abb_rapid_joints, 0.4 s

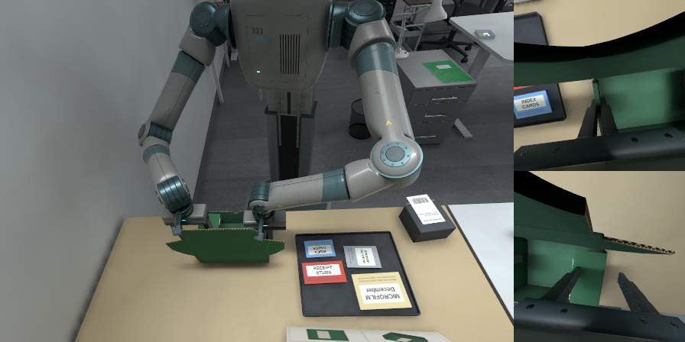R joints 42 27 -50 94 48 -102 33, 597 -185 93, 0 0 -100, 25 -97 0, 90. L joints 71 19 -107 94 68 -69 96, 536 44 47, 1 0 -100, 25 -97 0, 9. Torso joints 846. Base. Camera 924 197 883, -62 -25 -74, -28 96 -9
T_ROB_R: MoveAbsJ [42.0,27.0,-50.3,93.7,48.3,-101.9,32.6], vmax, fine, tool0;
T_ROB_R: g_MoveTo 89.6;
T_ROB_L: MoveAbsJ [70.7,19.0,-106.6,94.4,68.3,-69.4,96.4], vmax, fine, tool0;
T_ROB_L: g_MoveTo 8.9;
Set_torso [845.8];
Set_base [0.0,0.0,0.0];

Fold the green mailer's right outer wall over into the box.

T_ROB_R: MoveAbsJ [40.5,26.1,-51.4,90.5,46.4,-98.4,31.2], vmax, fine, tool0;
T_ROB_R: g_MoveTo 89.7;
T_ROB_L: MoveAbsJ [69.8,18.7,-107.0,93.0,68.1,-68.7,95.8], vmax, fine, tool0;
T_ROB_L: g_MoveTo 0.0;
Set_torso [844.9];
Set_base [0.0,0.1,0.0];
